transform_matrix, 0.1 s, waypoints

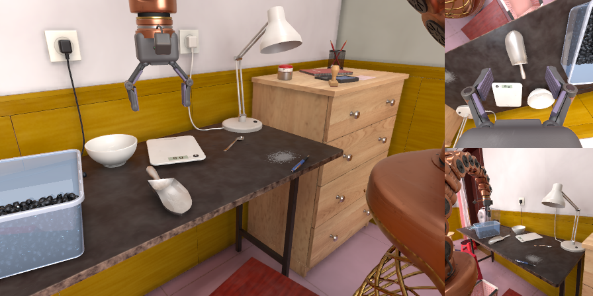R 359 529 247, 0 0 -100, 3 100 0, 87. Camera -219 633 390, 86 -35 -37, -37 -93 0
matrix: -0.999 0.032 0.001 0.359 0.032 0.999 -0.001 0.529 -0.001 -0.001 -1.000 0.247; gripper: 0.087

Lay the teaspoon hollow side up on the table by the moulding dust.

matrix: -0.995 0.102 0.001 0.383 0.102 0.995 -0.001 0.508 -0.001 -0.001 -1.000 0.227; gripper: 0.047
